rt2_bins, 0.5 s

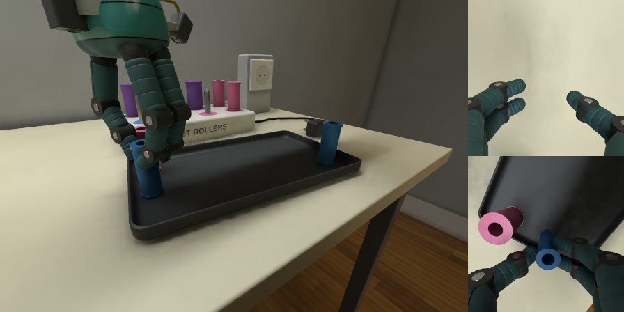R 388 -77 860, 0 0 -100, -88 -47 0, 16, tips 0 -17 145, 12 16 147, -12 17 147. L 454 269 950, 0 -2 -100, 100 0 0, 46, tips 0 32 146, 12 -31 147, -12 -31 147. Base. Head -33 24. Camera 172 -50 938, 77 -50 -41, -55 -84 0

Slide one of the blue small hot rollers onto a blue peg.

0 128 128 140 128 128 128 252 128 128 128 128 127 128 128 127 128 128 128 128 128 128 128 162 128 128 128 128 128 128 128 128 128 128 128 128 128 128
